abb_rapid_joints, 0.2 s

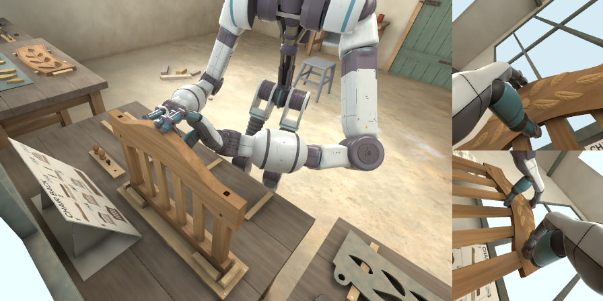R joints 7 22 -3 116 7 14 -36, 658 -253 994, 98 -20 -1, 15 69 71, 0, tips 20 57 150, 30 65 155, 7 60 152. L joints 53 27 -67 105 -89 -58 109, 729 -59 1077, 98 -20 -1, -1 2 -100, 94, tips 21 2 154, 33 -112 155, 8 -112 155. Torso joints 509. Base. Camera 1083 277 1465, -69 -33 -65, -49 87 7
T_ROB_R: MoveAbsJ [6.7,21.5,-3.4,116.5,7.5,13.7,-36.5], vmax, fine, tool0;
T_ROB_R: g_MoveTo 0.0;
T_ROB_R: Set_thumb [20.0,57.4,150.5];
T_ROB_R: Set_index [30.1,65.0,155.0];
T_ROB_R: Set_middle [7.0,59.8,151.8];
T_ROB_L: MoveAbsJ [53.2,27.0,-66.6,104.6,-88.8,-58.5,109.4], vmax, fine, tool0;
T_ROB_L: g_MoveTo 94.1;
T_ROB_L: Set_thumb [20.9,2.2,153.6];
T_ROB_L: Set_index [33.5,-112.2,155.0];
T_ROB_L: Set_middle [8.2,-112.4,154.9];
Set_torso [509.3];
Set_base [0.0,0.0,0.0];

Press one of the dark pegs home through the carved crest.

T_ROB_R: MoveAbsJ [7.6,21.5,-3.4,115.8,7.6,13.8,-36.4], vmax, fine, tool0;
T_ROB_R: Set_thumb [25.9,87.3,135.5];
T_ROB_R: Set_index [28.9,45.4,145.4];
T_ROB_R: Set_middle [6.9,46.5,144.4];
T_ROB_L: MoveAbsJ [52.8,27.3,-66.8,105.1,-89.2,-58.8,109.4], vmax, fine, tool0;
T_ROB_L: g_MoveTo 79.4;
T_ROB_L: Set_thumb [21.5,-38.4,152.6];
T_ROB_L: Set_index [32.8,-92.0,154.6];
T_ROB_L: Set_middle [8.7,-92.1,151.5];
